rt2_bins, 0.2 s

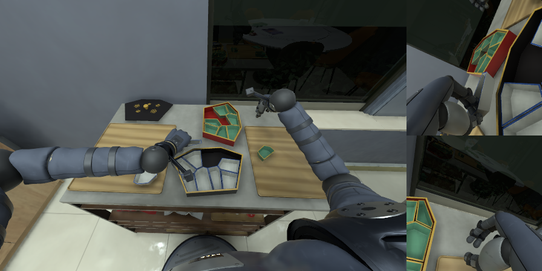R 564 -411 925, 23 3 -97, 77 -62 17, 14, tips 15 32 125, 23 62 126, 6 61 125, -10 41 66, -22 39 59. L 501 -34 883, 45 4 -89, -60 75 -27, 0, tips 15 -39 124, 23 -53 125, 7 -53 125, -10 -43 55, -22 -42 51. Base. Head -16 49. Camera 125 -21 1370, 63 -18 -75, -27 -96 0

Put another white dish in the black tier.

0 106 108 136 132 134 156 217 128 128 128 128 128 128 128 128 128 128 128 128 128 128 128 116 94 128 129 128 103 255 128 128 128 128 128 128 128 128 128 128 128 128 128 128 128 128 128 128 128 128
